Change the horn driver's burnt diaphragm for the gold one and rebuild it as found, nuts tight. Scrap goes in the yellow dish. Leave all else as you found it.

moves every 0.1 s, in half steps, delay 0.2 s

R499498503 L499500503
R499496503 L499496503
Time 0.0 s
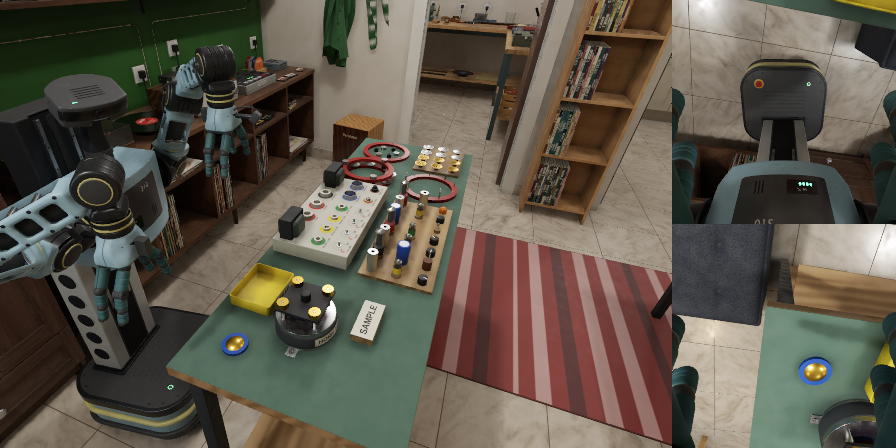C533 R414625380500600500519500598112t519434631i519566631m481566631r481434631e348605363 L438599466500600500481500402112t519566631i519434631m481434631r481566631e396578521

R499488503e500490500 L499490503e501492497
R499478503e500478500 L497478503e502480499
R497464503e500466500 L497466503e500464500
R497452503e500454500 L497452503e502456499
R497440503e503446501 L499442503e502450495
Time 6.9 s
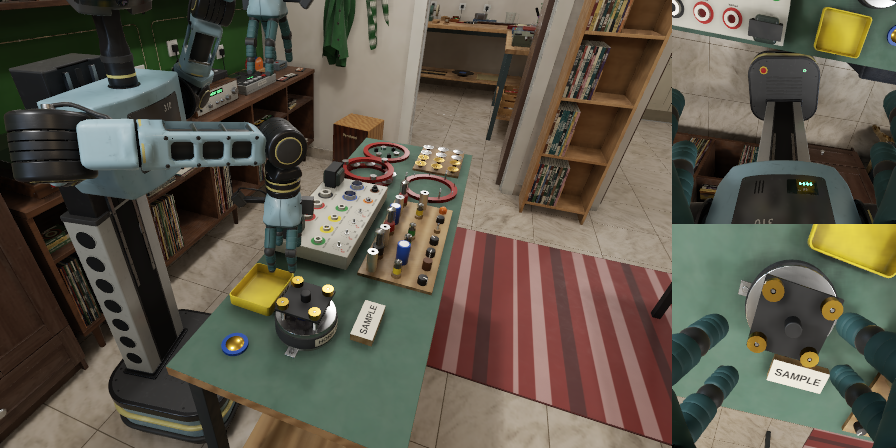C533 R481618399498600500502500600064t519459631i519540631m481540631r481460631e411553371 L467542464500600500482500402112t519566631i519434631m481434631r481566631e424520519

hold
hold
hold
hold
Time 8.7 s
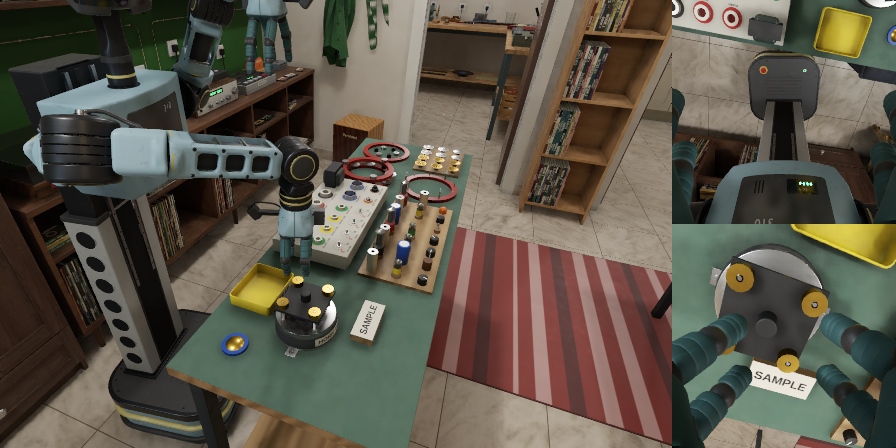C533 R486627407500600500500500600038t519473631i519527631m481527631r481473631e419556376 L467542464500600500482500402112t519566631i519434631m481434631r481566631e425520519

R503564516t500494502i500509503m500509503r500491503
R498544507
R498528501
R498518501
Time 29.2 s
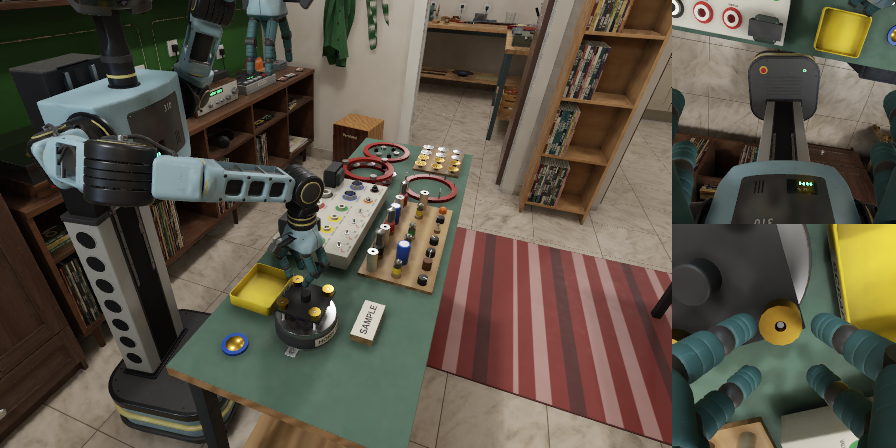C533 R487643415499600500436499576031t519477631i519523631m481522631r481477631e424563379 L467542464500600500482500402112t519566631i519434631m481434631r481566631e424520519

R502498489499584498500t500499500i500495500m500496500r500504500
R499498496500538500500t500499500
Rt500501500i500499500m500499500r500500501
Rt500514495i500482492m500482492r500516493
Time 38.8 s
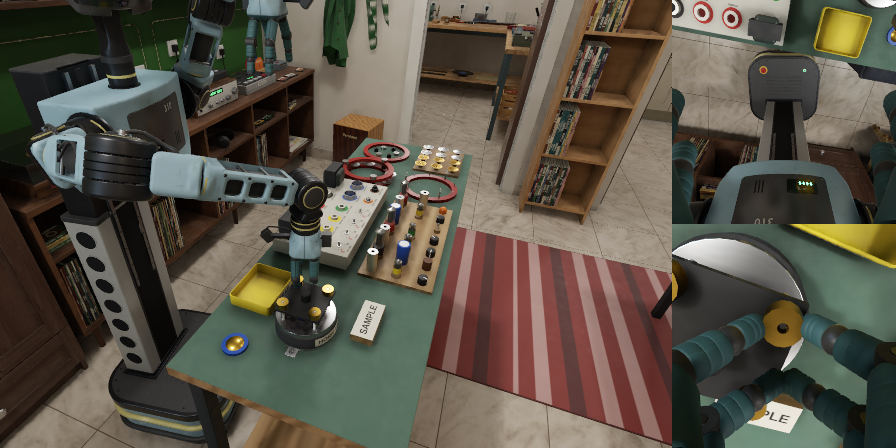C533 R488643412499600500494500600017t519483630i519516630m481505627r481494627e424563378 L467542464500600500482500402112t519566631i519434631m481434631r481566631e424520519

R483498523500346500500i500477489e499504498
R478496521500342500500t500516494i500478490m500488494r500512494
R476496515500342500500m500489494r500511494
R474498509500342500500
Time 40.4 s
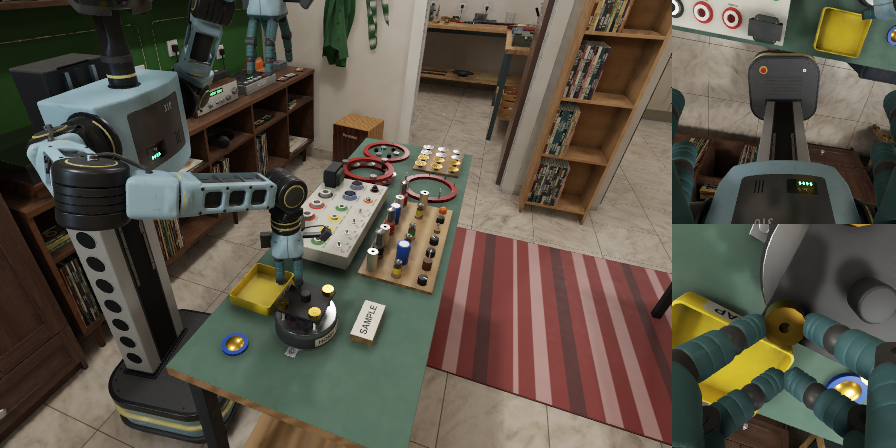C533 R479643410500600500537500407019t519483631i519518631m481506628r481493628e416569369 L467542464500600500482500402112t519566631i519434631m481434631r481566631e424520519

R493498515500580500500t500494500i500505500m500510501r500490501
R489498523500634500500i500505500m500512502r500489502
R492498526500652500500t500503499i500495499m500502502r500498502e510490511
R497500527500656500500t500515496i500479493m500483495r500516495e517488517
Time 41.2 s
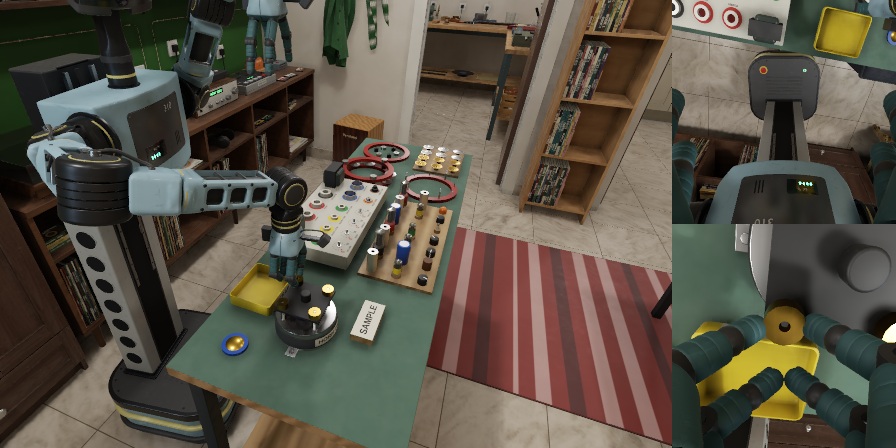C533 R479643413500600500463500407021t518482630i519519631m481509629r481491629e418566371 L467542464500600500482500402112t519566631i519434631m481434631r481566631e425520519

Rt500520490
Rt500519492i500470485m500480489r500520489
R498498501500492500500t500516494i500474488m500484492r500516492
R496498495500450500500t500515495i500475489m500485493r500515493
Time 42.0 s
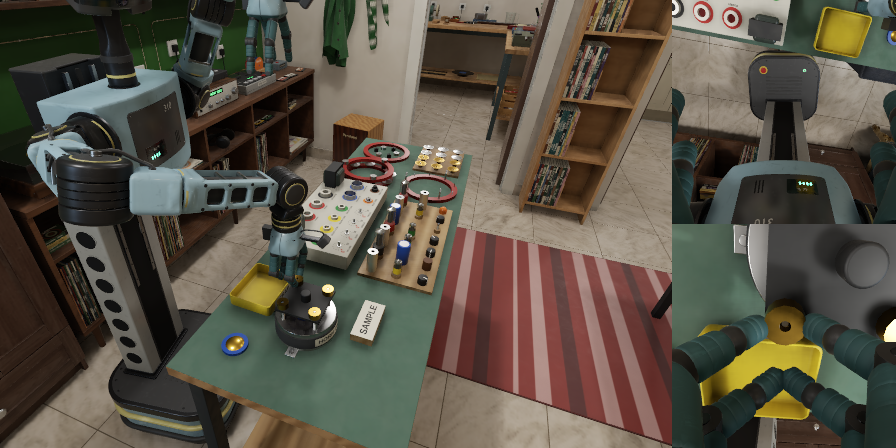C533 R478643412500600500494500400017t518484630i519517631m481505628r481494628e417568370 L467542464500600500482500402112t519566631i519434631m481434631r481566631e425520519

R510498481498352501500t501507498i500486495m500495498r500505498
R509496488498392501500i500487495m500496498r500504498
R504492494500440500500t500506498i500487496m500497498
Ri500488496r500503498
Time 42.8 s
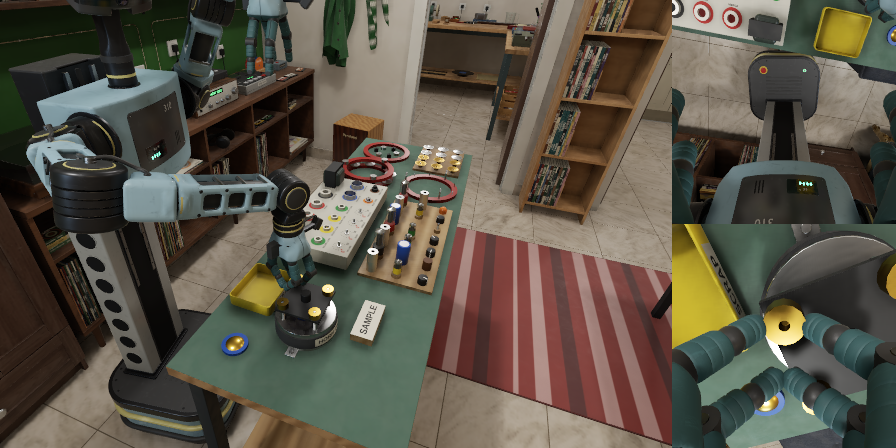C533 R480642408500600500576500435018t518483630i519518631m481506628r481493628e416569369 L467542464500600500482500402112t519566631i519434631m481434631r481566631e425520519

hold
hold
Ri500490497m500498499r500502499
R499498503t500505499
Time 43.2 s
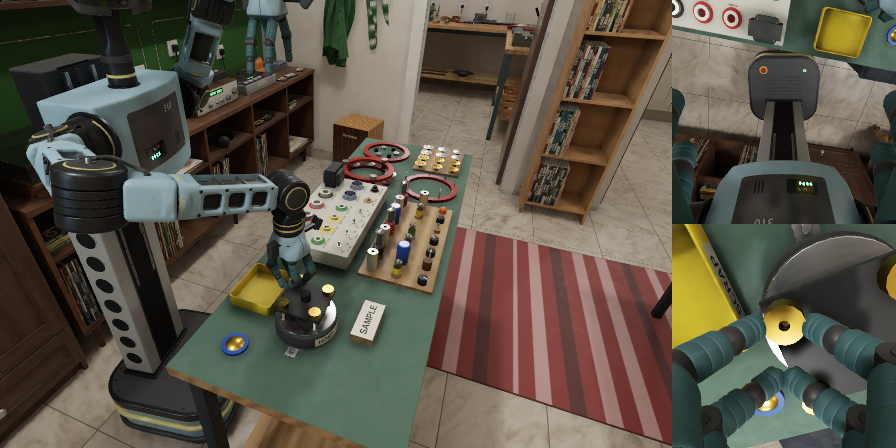C533 R480642408500600500576500435018t518483630i519518631m481506628r481493629e417569369 L467542464500600500482500402112t519566631i519434631m481434631r481566631e424520519

Rr500501499
Ri500490497m500499499
Ri500491497r500501499
Rt500504499i500492498m500501500r500500499
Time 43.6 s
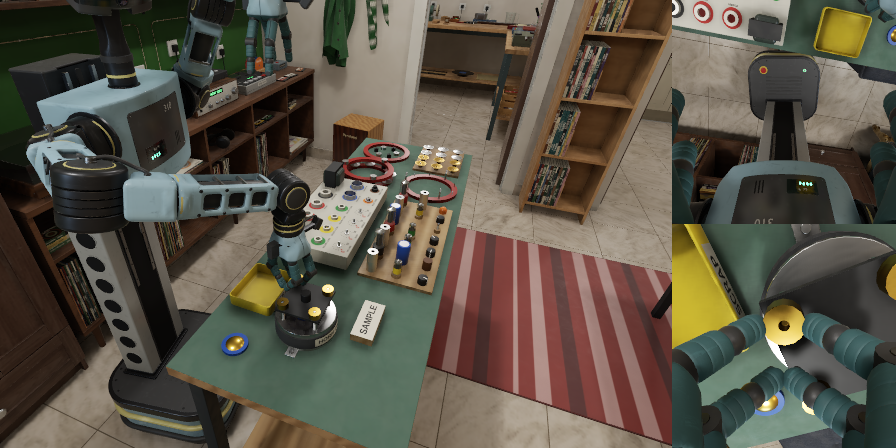C533 R480642408500600500576500435019t518483631i519518631m481507628r481493629e417569369 L467542464500600500482500402112t519566631i519434631m481434631r481566631e425520519

Rr500499500
Rr500501500
R499498503500506500500t500502499i500496499m500499500r500501500
R497498503500520500500t500501500i500500499
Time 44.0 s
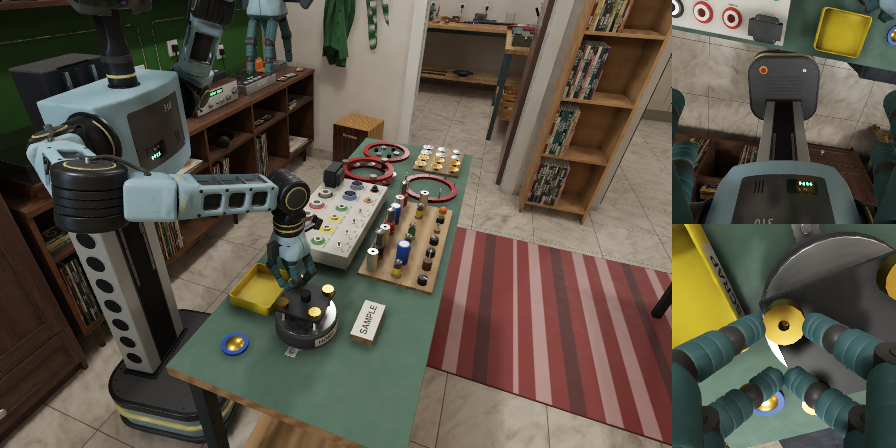C533 R480642408500600500576500435019t518482631i519518631m481508628r481492628e417569369 L467542464500600500482500402112t519566631i519434631m481434631r481566631e425520519

R493502509500550500500t500498500i500502500m500502500r500498500
R490506514499588498500t500496500i500504500m500504500r500495500
R488506519499618498500t500494500i500506500m500511501r500489501e504494505
R491504522500636500500t500496500i500504500m500512502r500489502e507492508
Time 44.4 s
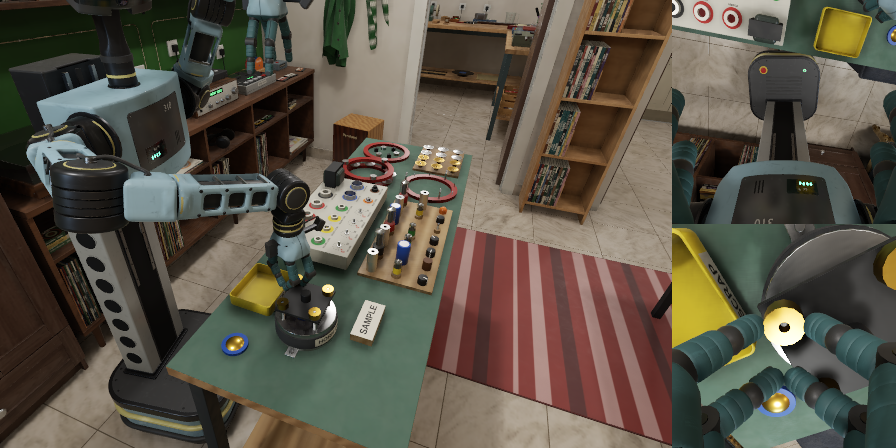C533 R479642409500600500559500419024t518480631i519520631m481509629r481491628e417569369 L467542464500600500482500402112t519566631i519434631m481434631r481566631e425520519

R494500525500642500500i500501500m500510502r500490502e511486513
R499500526500644500500m500507502
R502498525500644500500m500504501r500496501
R508498523500644500500
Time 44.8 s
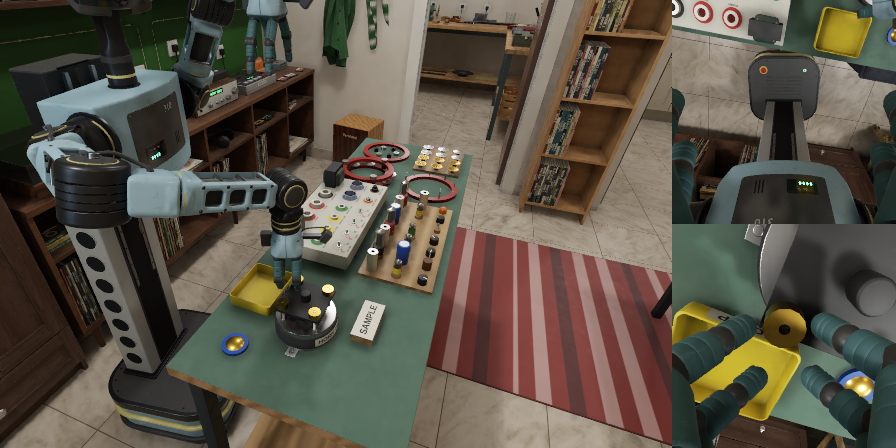C533 R479643412500600500485500401031t518476631i519523631m481520631r481479630e418567371 L467542464500600500482500402112t519566631i519434631m481434631r481566631e425520519

R509498518500620500500t500505500i500495500m500495500r500504501
R507498513499580498500m500495500r500504500
R503498508499540498500t500505500i500495500m500495500r500505500
R501498504499516498500t500501500i500498500m500499500r500502500
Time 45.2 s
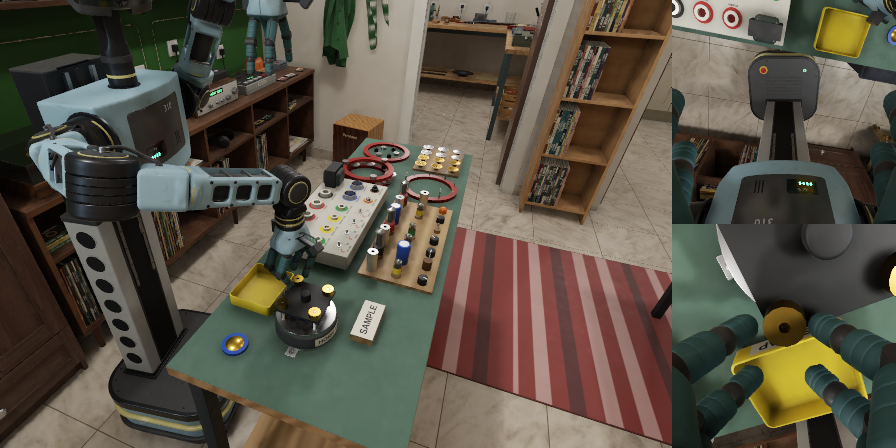C533 R480643415500600500425500434024t518480631i519520631m481519631r481480631e420566373 L467542464500600500482500402112t519566631i519434631m481434631r481566631e425520518

R496498499500480500500t500508497i500487496m500488496r500512496
R491498493500428500500t501516493i500475488m500476489r500524489e493504492
R486498486500382500500t501521490i500468482m500471483r500529483e486504486
R489498481500354500500t500518492i500471485m500482489r500519489e486506486
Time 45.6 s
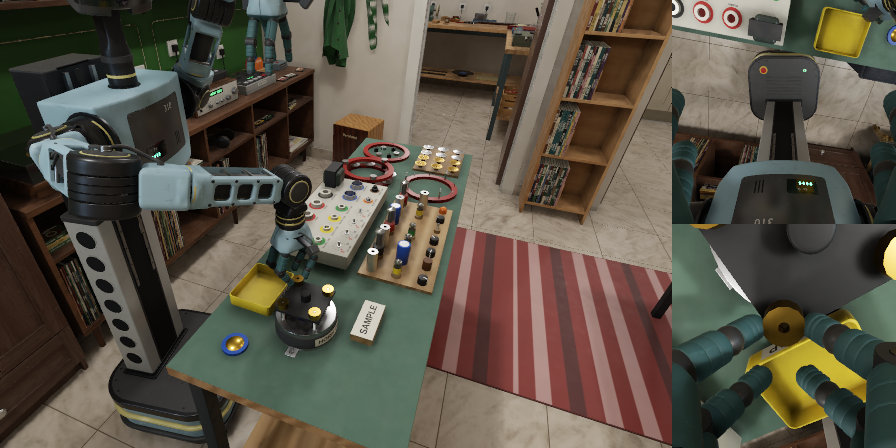C533 R480643415500600500429500430018t518483630i519517631m481508628r481492628e420566373 L467542464500600500482500402112t519566631i519434631m481434631r481566631e425520519

R492498477500346500500t500517493i500473486m500486492r500515492e486508486
R498498477500342500500t500516494i500474488m500487494r500513494e490510489
R503498478498342501500t500515494i500475488m500488494e493510492
R508500480498342501500t500515495i500476489m500488494r500512494e499512496
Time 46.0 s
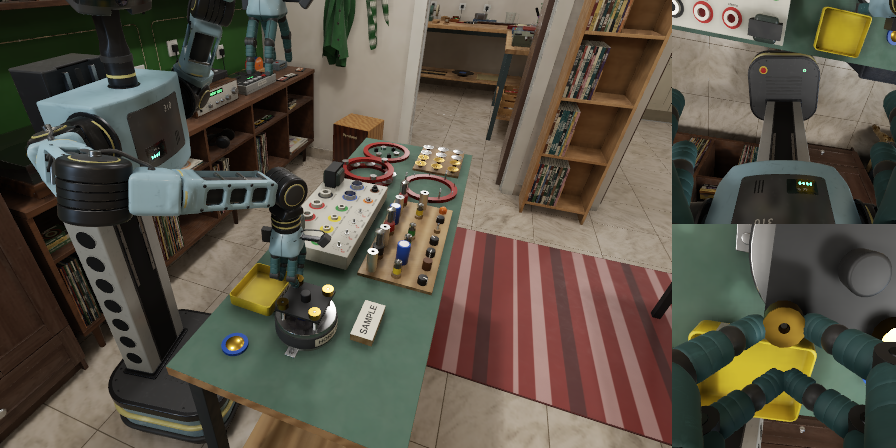C533 R478643411500600500504500400017t519484630i519517631m481505627r481494627e417567370 L467542464500600500482500402112t519566631i519434631m481434631r481566631e425520519

R509498484498368501500t500514495i500477489m500489494r500511494e499508498
R507494491500416500500t500513495i500478490m500490495r500510495
R503490497t500513496i500479491m500491496r500509496
Rt500512496i500480492m500493497r500507497
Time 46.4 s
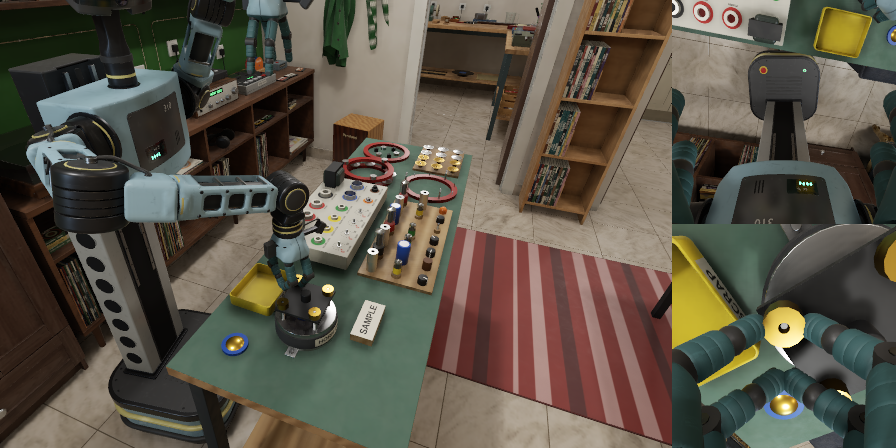C533 R480643408500600500572500431017t518483630i519517631m481506627r481494627e417569369 L467542464500600500482500402112t519566631i519434631m481434631r481566631e425520519

Rt500511496i500481492
Ri500483493m500494497r500506497
Rt500510497i501484494m500496498r500504498
Rt500509497i501485494
R497496503i501486495m500497499r500503499
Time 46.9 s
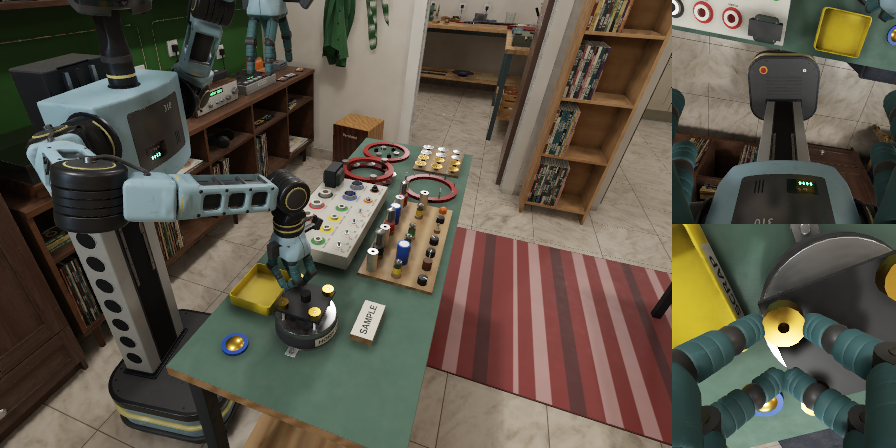C533 R480642408500600500576500435018t518483630i519517631m481506627r481494627e416569369 L467542464500600500482500402112t519566631i519434631m481434631r481566631e425520519

R497484503500504500500t500508497i501486495
R492470501500514500500i501486495m500498499r500502499
R473458490500536500500i501486495
R450458477500562500500t500508498i501487495
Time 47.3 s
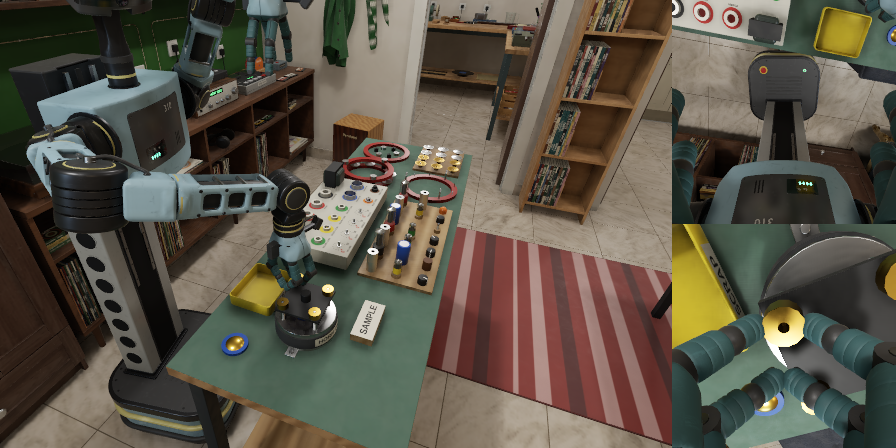C533 R480641408500600500575500434018t518483631i519517631m481507628r481493628e416568369 L467542464500600500482500402112t519566631i519434631m481434631r481566631e425520519

R422468464500588500500
R401484452500606500500i501486495m500497499r500503499
R389500448500616500500e398510445
R385512445500620500500i501487495m500498499r500502499e389518450
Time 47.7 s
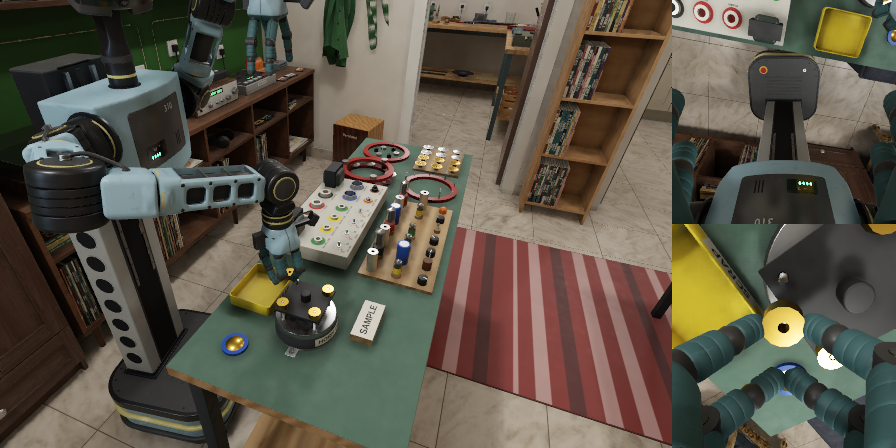C533 R472635404501600500548500412018t518483631i519517631m481507628r481493628e406566362 L467542464500600500482500402112t519566631i519434631m481434631r481566631e425520519

R386524447501622502500t500507498i501488496m500499500r500501500
R386536447501622502500t500506498i501489496m500500499r500499500
R389548448501622502500i501490497m500501500
R394558450501622502500i501491497r500499500
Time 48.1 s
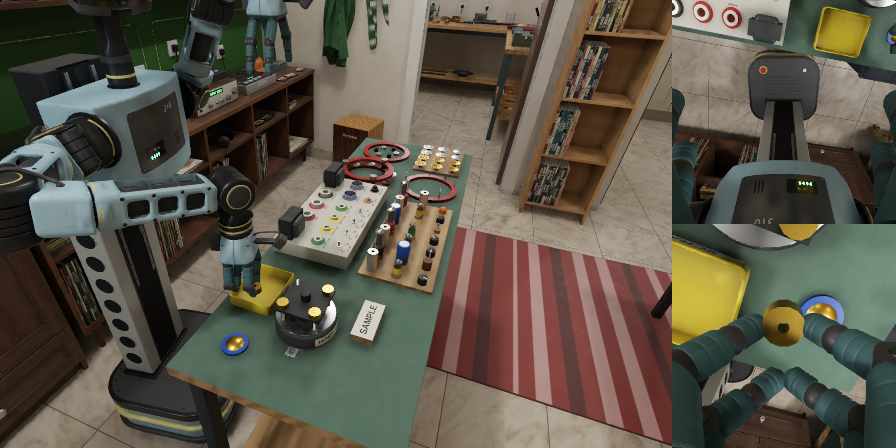C533 R454637395501600500482500402018t518483631i519517631m481507628r481493628e386571354 L467542464500600500482500402112t519566631i519434631m481434631r481566631e425520518

R402572456501622502500i501490497
R417582461499620503500i501489496m500499500r500501500
R438588473499610503500t500507498i501488496m500498500
R457586481499596503500i501488496
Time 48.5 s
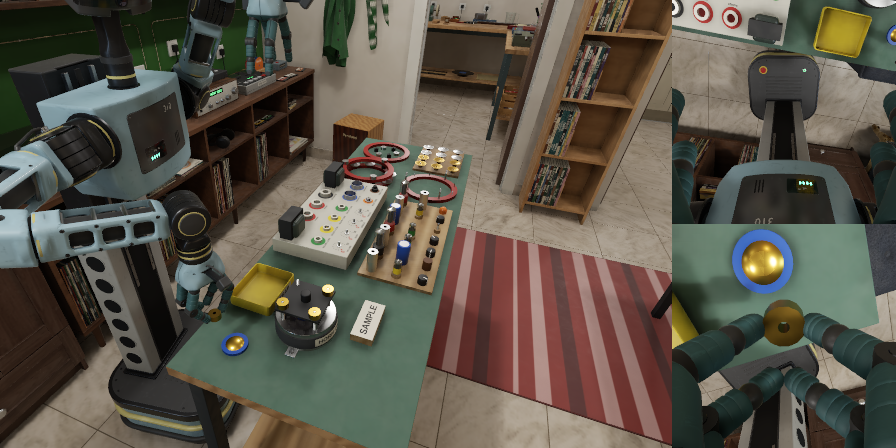C533 R437647387501600501424501435019t518483631i519517631m481508628r481492628e367580353 L467542464500600500482500402112t519566631i519434631m481434631r481566631e425521518

R476574492498566501500i501488496
R489560498498538501500t500506498i501489496m500500499
R494540502i501490497m500501500
R497524503t500505498i501491497r500499500
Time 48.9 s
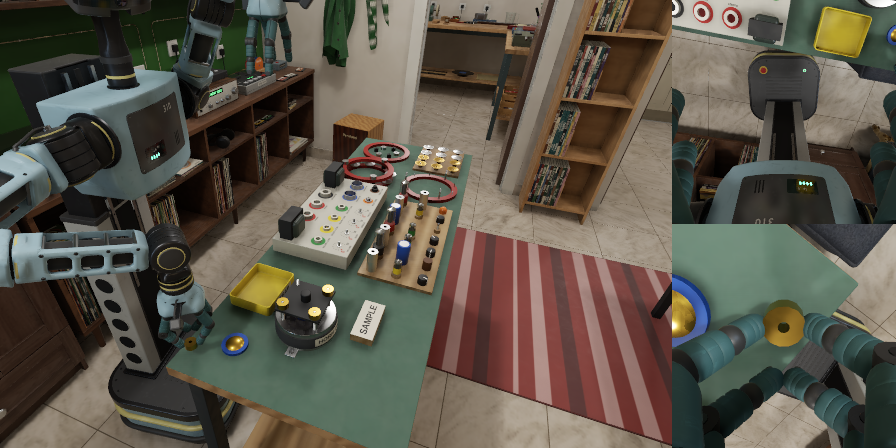C533 R430661384500600500402500481019t518483631i519517631m481507628r481492628e365582353 L467542464500600500482500402112t519566631i519434631m481434631r481566631e425521518

R498510501i501491497
R498504501i502490496
Rt500507498i502488496m500498500r500502499
R499500503t500509497i502486495m500496498r500505498
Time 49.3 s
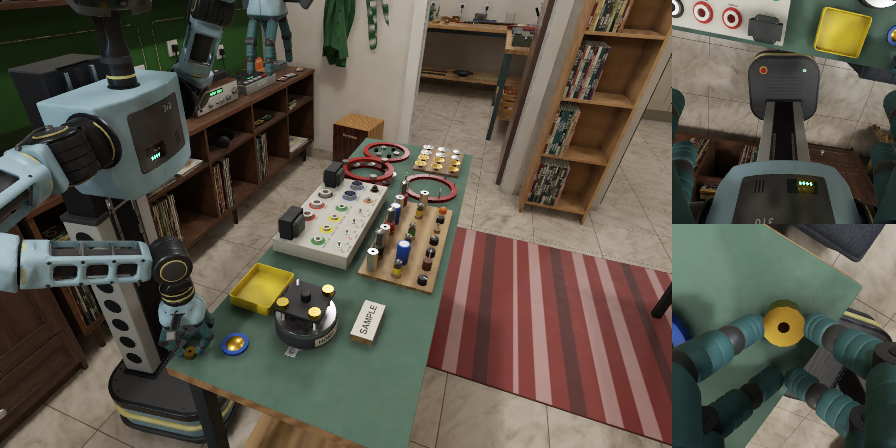C533 R430665383500600500401499484019t518482631i519517631m481508628r481492628e366582353 L467542464500600500482500402112t519566631i519434631m481434631r481566631e425521518

Ri502485494m500495498r500506498
Ri502485494m500496498
Ri502486495m500497499r500503499
Ri502486495
Rt500504499i501493498m500499499r500501499
Rt500499500i500500499m500499500r500500499
Rt500498500i500502500m500502500r500498500
Rt500496500i500504500m500504500r500496500
Rt500494500i500505500m500510501r500490501
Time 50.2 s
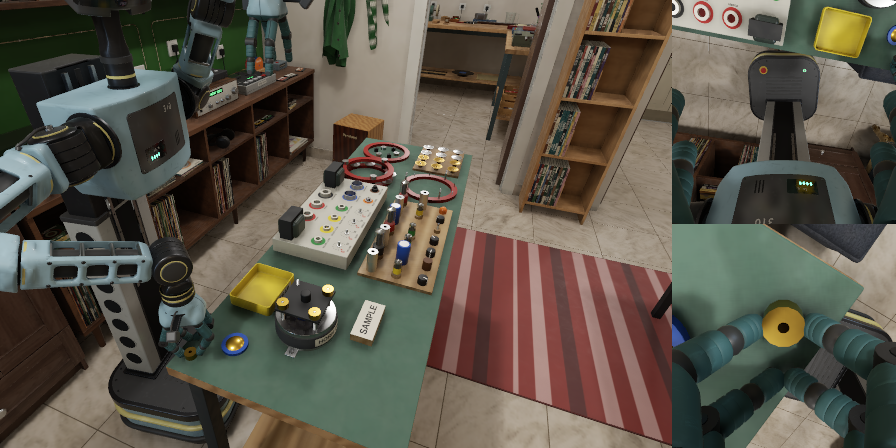C533 R430666384500600500401500484021t518481631i519519631m481507628r481492628e366582353 L467542464500600500482500402112t519566631i519434631m481434631r481566631e425521518

Rt500494500i500506500m500512502r500488502
Rt500495500i500506500m500511502r500490502
Rt500496500i500503500m500507502r500493502
Ri500501500m500505501
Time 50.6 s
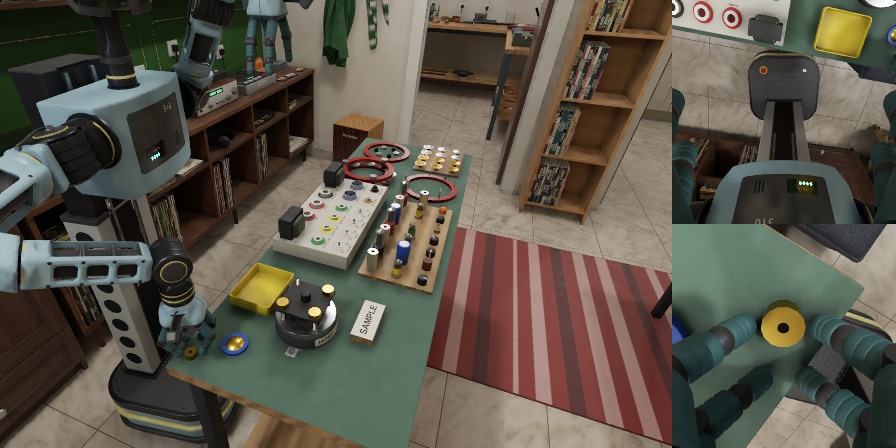C533 R430666384500600500401500484033t518475631i519524631m481518629r481482629e366582353 L467542464500600500482500402112t519566631i519434631m481434631r481566631e425521518

Rt500501500i500497499m500499500r500501500
R501486502500504500500t500509498i500488497m500490497r500510497
R503466501500512500500t500516496i500478493m500479493r500520493
R518442502500536500500t500500501i500503501m500506501r500494501
R541426503499568498500t500494502i500510503m500512503
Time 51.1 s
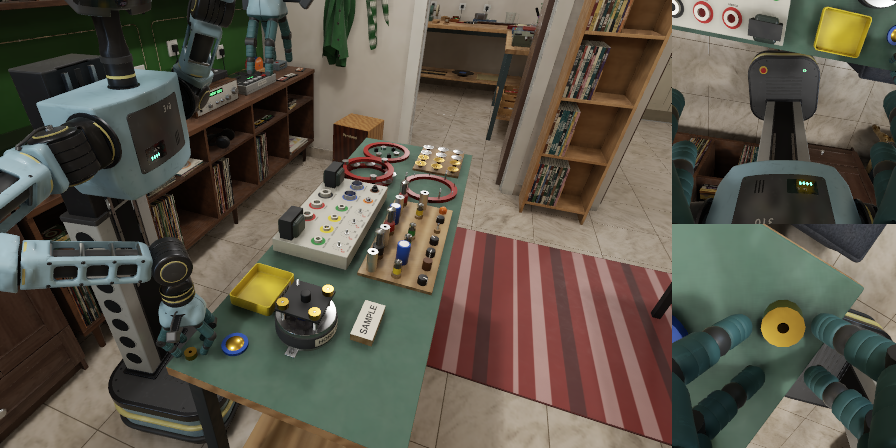C533 R430665383499600500401499485024t518478630i519519629m481516629r481484629e366582353 L467542464500600500482500402112t519566631i519434631m481434631r481566631e425521518

R572418505500598500500i500513504
R595418505500620500500
R612422505500632500500i500502500
R621428506499636498500
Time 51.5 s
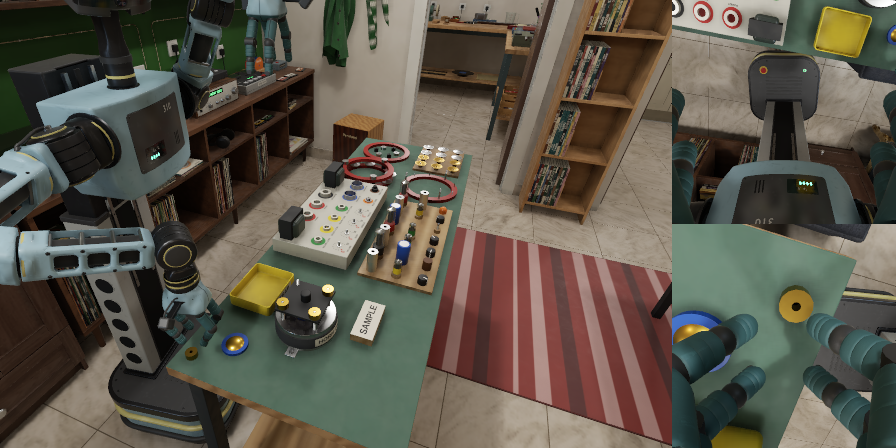C533 R437653383500600500403500524031t518476631i519523631m481523631r481477631e372579353 L467542464500600500482500402112t519566631i519434631m481434631r481566631e425521518

R623432508499638498500
R625436507499638498500
R628442508499638498500e613466539
R630448507499638498500e610464548
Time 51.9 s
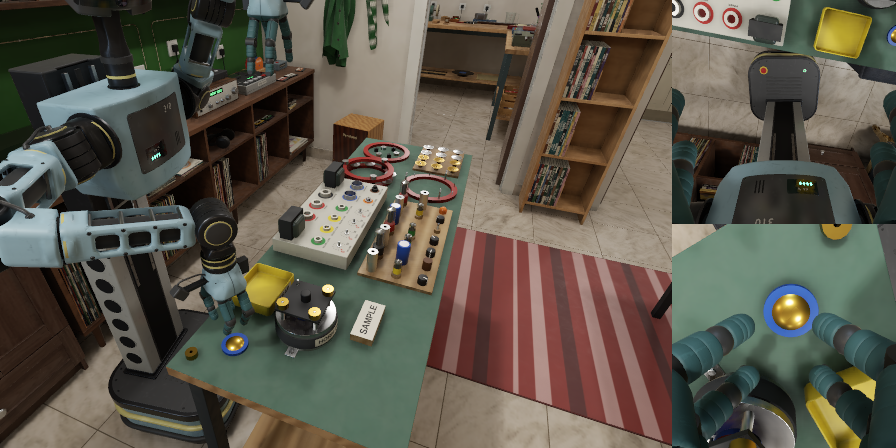C533 R457642384499600500446500584033t518475631i519524631m481524631r481476631e390574355 L467542464500600500482500402112t519566631i519434631m481434631r481566631e425520518

R632458507499638498500
R634468506499638498500
R625488505499632496500
R606518505497622497500
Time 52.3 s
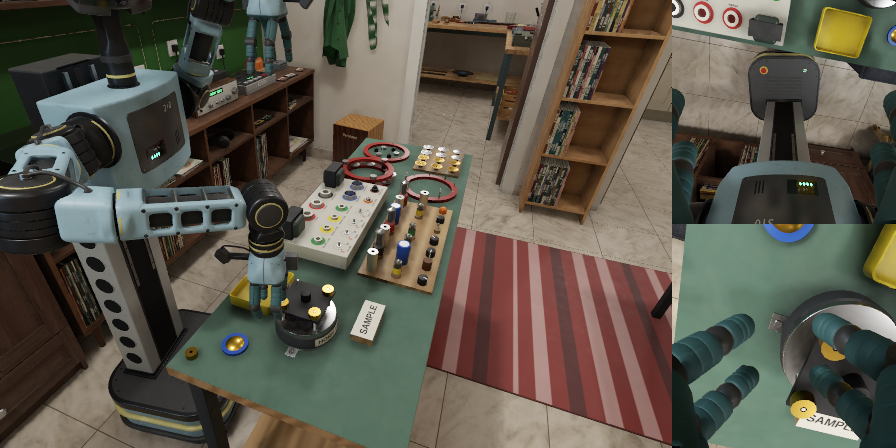C533 R479634384498600501521500598033t518475631i519524631m481524631r481476631e409569364 L467542464500600500482500402112t519566631i519434631m481434631r481566631e425520519

R573542504497596497500
R540554501497558497500
R515550499499526496500
R501538497
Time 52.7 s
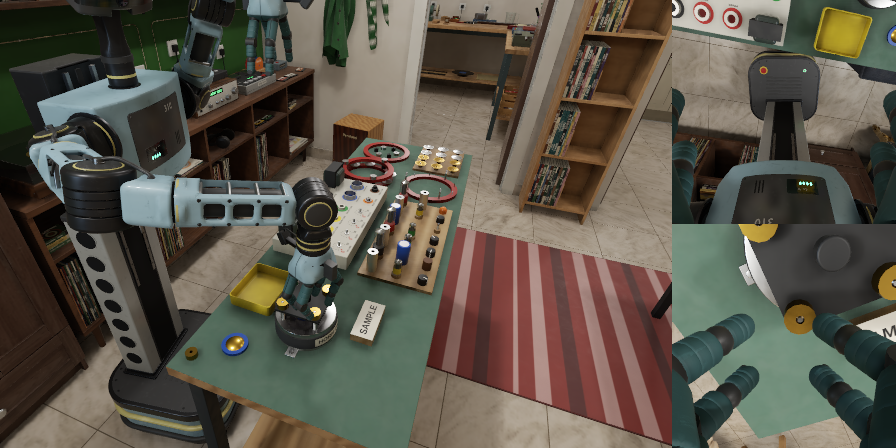C533 R496636385499600501576501565033t518475631i519524631m481524631r481476631e421571373 L467542464500600500482500402112t519566631i519434631m481434631r481566631e424520518

R496526499
R496516501
Rt500505500i500495500m500495500r500504500
R499504503
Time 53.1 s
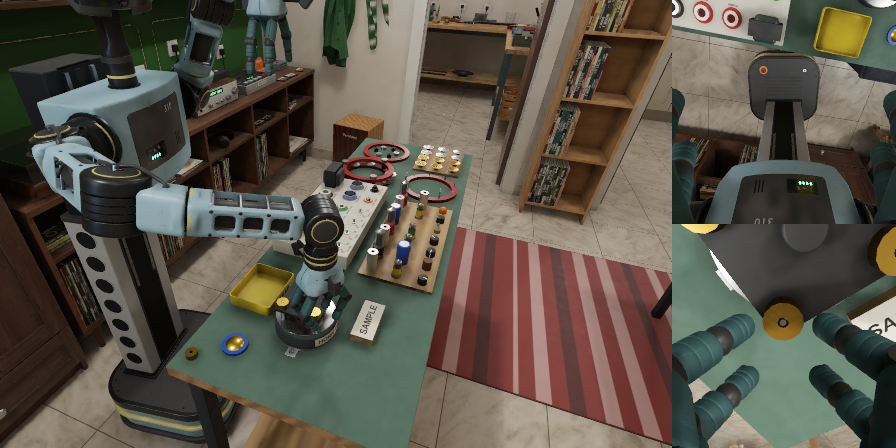C533 R497643385500600501580500560033t518475631i519524631m481524631r481476631e422574374 L467542464500600500482500402112t519566631i519434631m481434631r481566631e424520519

Rt500505500i500495500r500504500
Rt500505500i500495500m500495500r500504500
Rt500504500i500495500m500495500r500504500
Rt500499500i500499500r500504500
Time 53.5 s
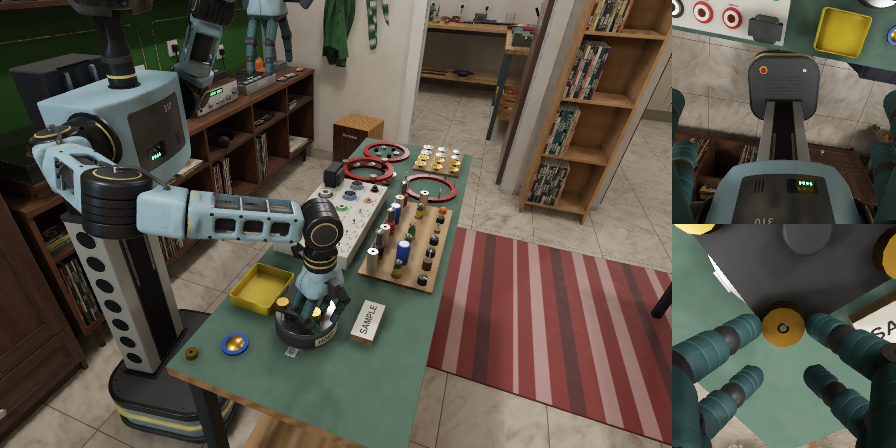C533 R497644385500600500580500560023t518480631i519520631m481520631r481479631e422574374 L467542464500600500482500402112t519566631i519434631m481434631r481566631e424520519

Rt500506498i500491497m500493498r500507498
Rt500516493i500476489m500479490r500521491
Rt500525488i500465480m500469481r500531482
Rt500521490i500469483m500478487r500522487
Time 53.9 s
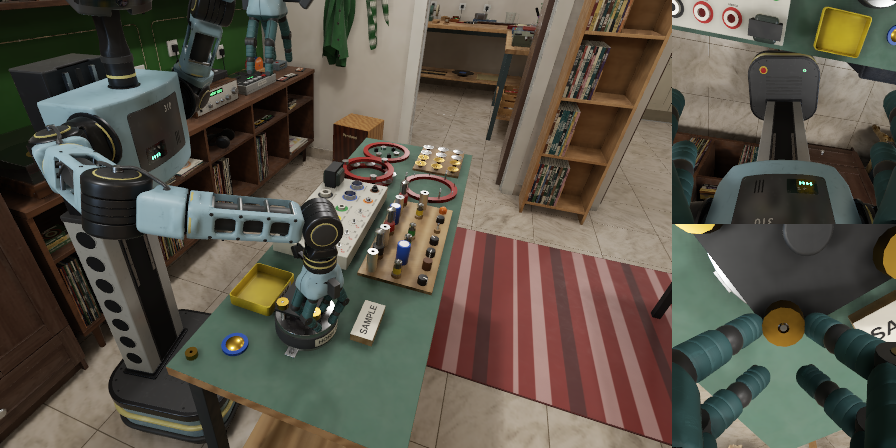C533 R497644385500600500580500560020t518482631i519518631m481513630r481486630e422574374 L467542464500600500482500402112t519566631i519434631m481434631r481566631e425520518

Rt500518492i500473486m500487492r500513492
Rt500516493i500475488m500489494r500511494
Rt500515494i500476489m500490495r500510495
Ri500477489m500491495r500509495
R499498503500498500500t500514495i500478490m500492496r500509496
R499498504500486500500r500508496
R502498506500466500500
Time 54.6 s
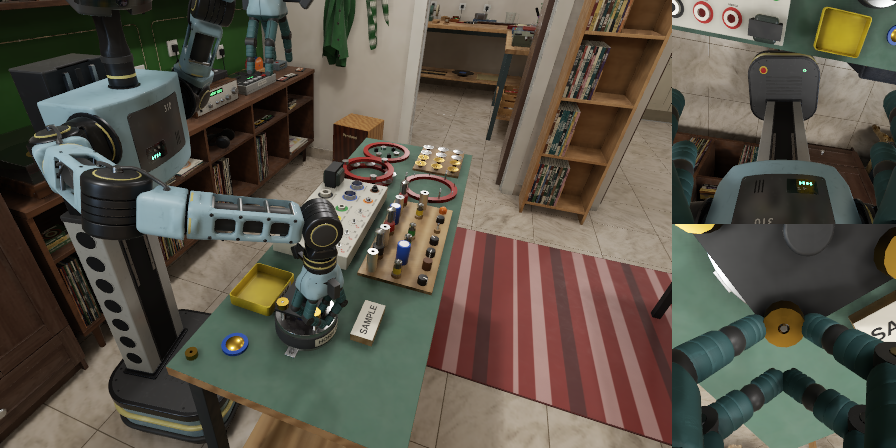C533 R497644385500600500580500560018t518483630i519517631m481505626r481494627e422574374 L467542464500600500482500402112t519566631i519434631m481434631r481566631e424520519

R505498509498440501500i500479491m500493496r500508496
R507498514498412501500t500513495r500507497
R507498519498384501500i500480491m500494497
R506496523500364500500
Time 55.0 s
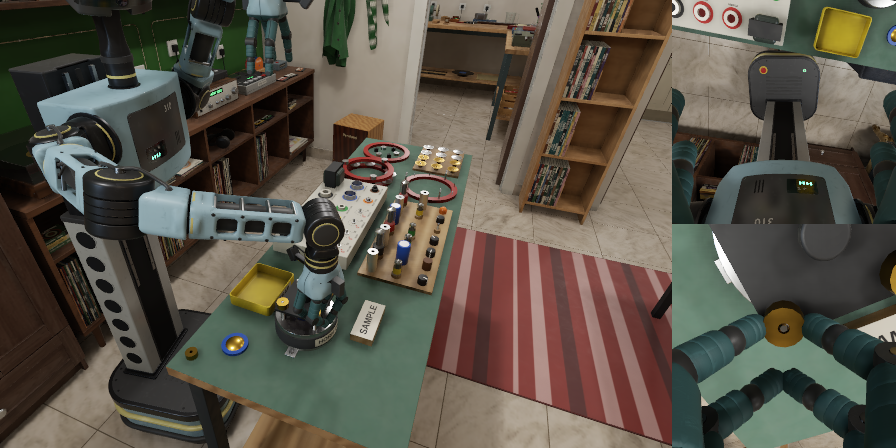C533 R498644386500600500560500580018t518483630i519517631m481505626r481493627e423574375 L467542464500600500482500402112t519566631i519434631m481434631r481566631e424520519

R501498527500350500500e510498511
R497498527500346500500t500510497i500485494m500495498r500505498e509500507
R490496527500344500500t500503499i500495498m500498499r500502499
R489496523500360500500t500499500i500501500m500501500r500499500
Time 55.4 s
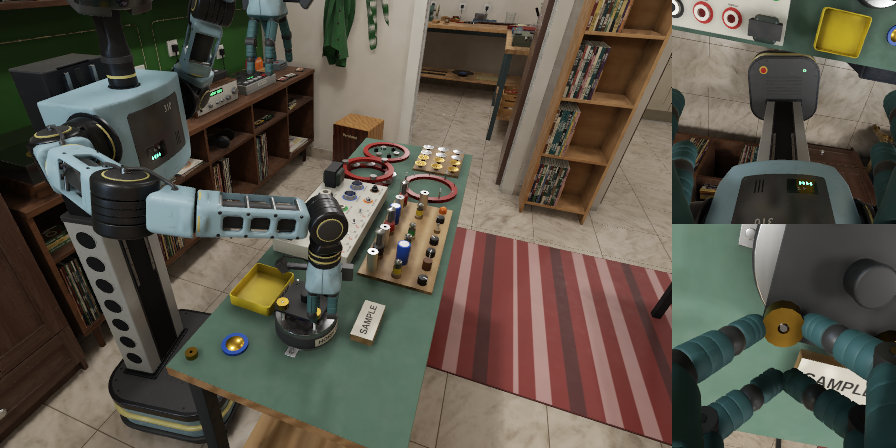C533 R499644389500600500485500599018t518483630i519517631m481505627r481493627e424575376 L467542464500600500482500402112t519566631i519434631m481434631r481566631e425520518

R493498511500442500500t500497500i500503500m500503500r500497500
R501498497500536500500t500496500i500505500m500505500r500495500
R505498485500612500500m500504500
R505498479500646500500i500502500m500508502r500493502
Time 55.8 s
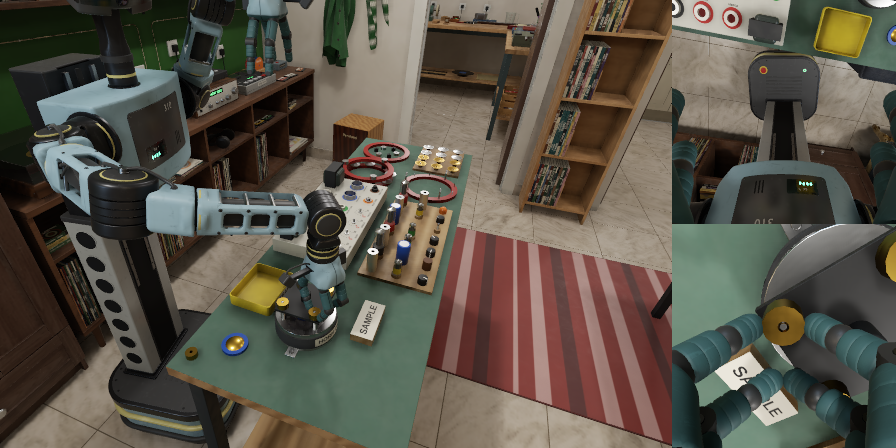C533 R498644391500600500443500582024t519480631i519520631m481508627r481490627e424575375 L467542464500600500482500402112t519566631i519434631m481434631r481566631e424520519

R500498477500656500500i500501500m500510503r500492503
R496500476500658500500t500504500i500496500m500504504r500497504e500494500
R490498478500658500500
R485498482500650500500t500504500i500496500
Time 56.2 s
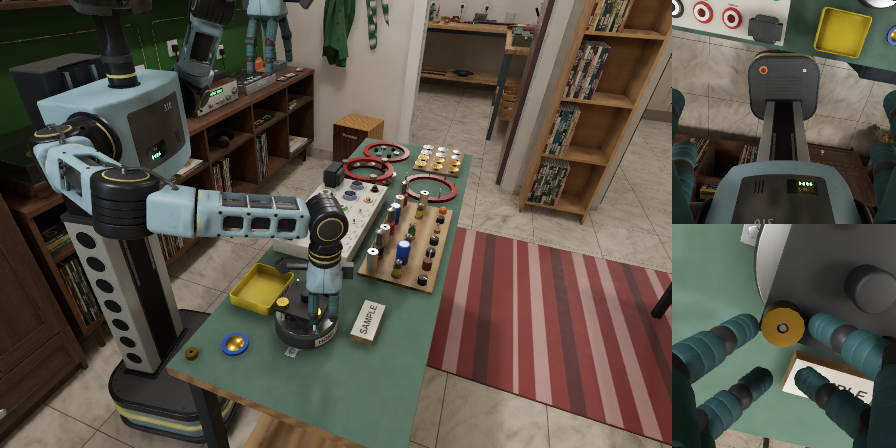C533 R498644387500600500523500597027t519479631i519522631m481517630r481483630e424575375 L467542464500600500482500402112t519566631i519434631m481434631r481566631e424520519

R488496489500608500500t500499500i500500501m500501500r500499500
R492498496500560500500t500510496i500484494m500485493r500516493
Rt500521491i500469484m500470484r500531483
Rt500524488i500465479m500467480r500533479
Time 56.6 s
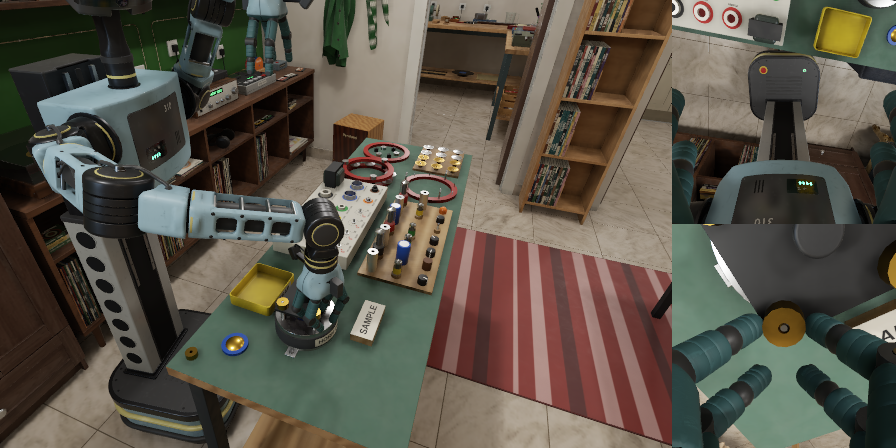C533 R497644385500600501579500562020t519482630i519518631m481514630r481486630e422574374 L467542464500600500482500402112t519566631i519434631m481434631r481566631e424520519

Rt500522490i500469482m500478486r500522486
Rt500520492i500471485m500481489r500519489
R502496506500474500500t500517493i500474487m500484491r500517491
R506496511500426500500i500475488m500485492r500516492
R509496518500382500500t500516494i500476489m500486493r500515492
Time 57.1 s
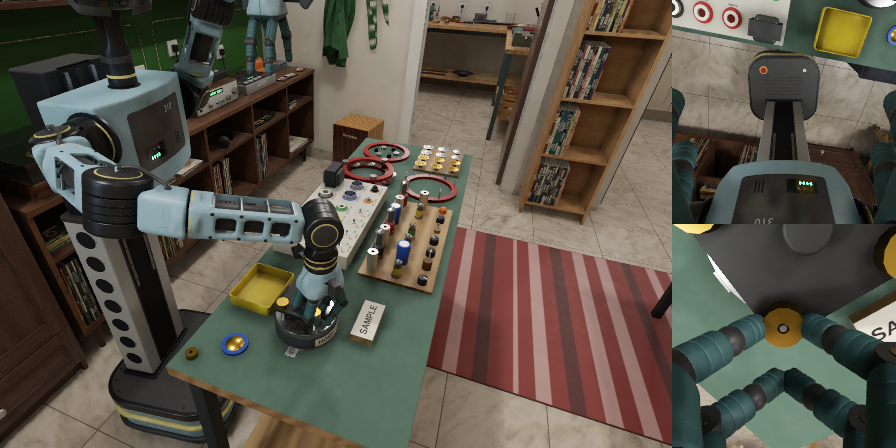C533 R497644385500600501580500560017t519483630i519516630m481505627r481495627e422574374 L467542464500600500482500402112t519566631i519434631m481434631r481566631e425520519

R508496523500354500500t500515494i500477489m500487493r500514492
R505496526500346500500t500514495i500478491m500488494r500512494
R499498528500342500500t500513495i500480491m500489494r500511494
R493498528500342500500t500507498i500489496m500494497r500506497
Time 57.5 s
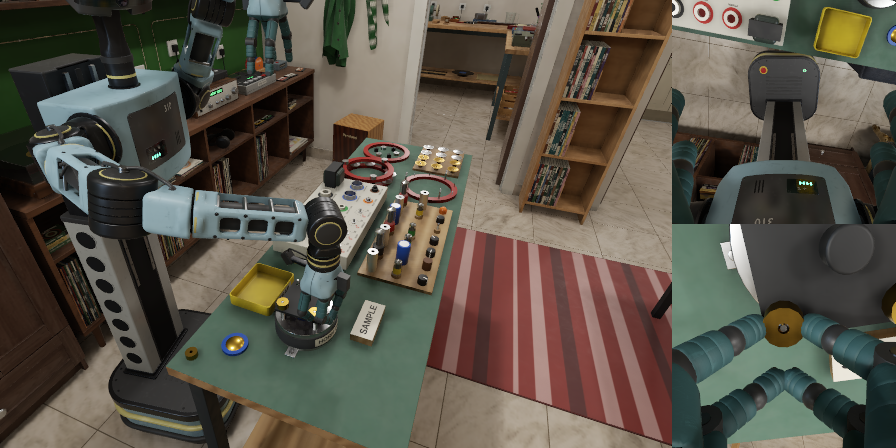C533 R498644387500600501529500596017t519483630i519517630m481506627r481495627e424575376 L467542464500600500482500402112t519566631i519434631m481434631r481566631e424520519

R488498525500342500500t499500500i500499500m500499500r500501500e500500500
R490496519499396498500t500498500i500502500m500502500r500498500e499496498
R497498503499490498500t500496500i500504500m500504500r500496500e505498502
R505498490500580500500t500496500i500504500m500504500r500496500
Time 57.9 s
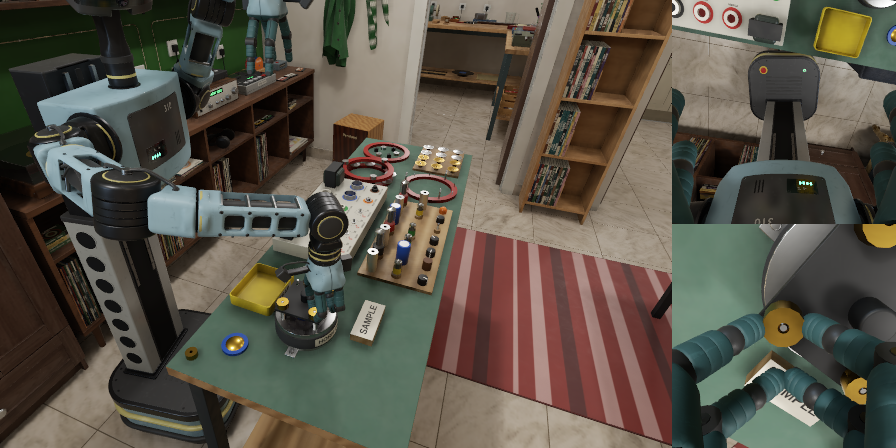C533 R498644391499600500445499583020t518482630i519518631m481507628r481494628e424575375 L467542464500600500482500402112t519566631i519434631m481434631r481566631e424520519

R506500481500634500500
R503498480500652500500t500499500m500509502r500490502
R498498477500656500500m500510502r500489502
R492498477500658500500t500503501i500495500m500504503r500496503
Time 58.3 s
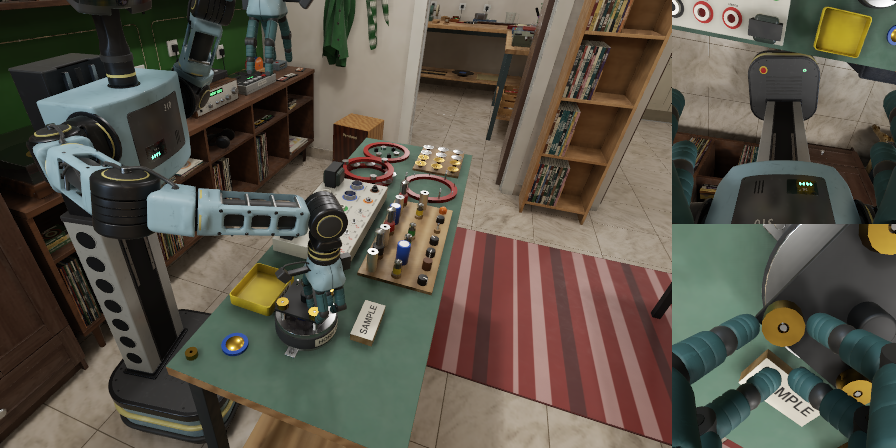C533 R499644389500600500479500598028t518478630i519522631m481511628r481490628e424575376 L467542464500600500482500402112t519566631i519434631m481434631r481566631e424520519

R486498479500658500500i500495500m500500502e491488493
R486498484500632500500t500504500e491488493
R488498491500584500500t500501500i500499500m500500501r500501500
Rt500509497i500486495m500487495r500513495
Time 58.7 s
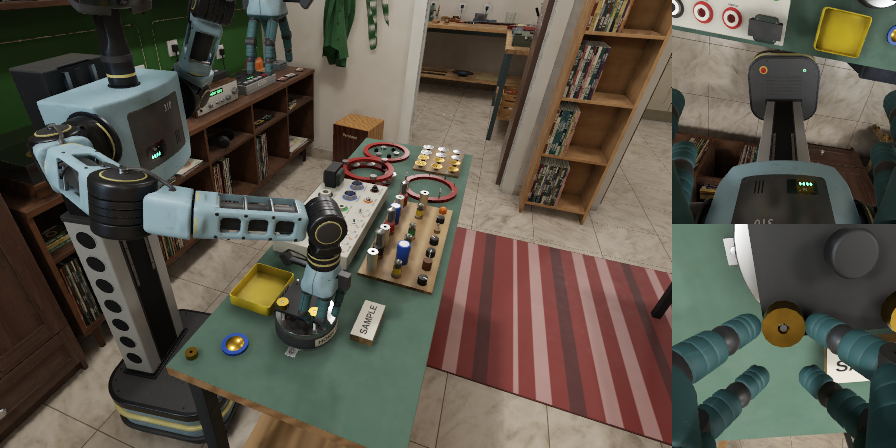C533 R497644386500600501562500578023t518480631i519519631m481517631r481483631e423574374 L467542464500600500482500402112t519566631i519434631m481434631r481566631e424520519

Rt500517493i500474488m500475488r500525487
Rt500520491i500470484m500472484r500528484
Rt500516493i500474487m500484491r500516491
R499496503498492501500t500515494i500476489m500487493r500513493
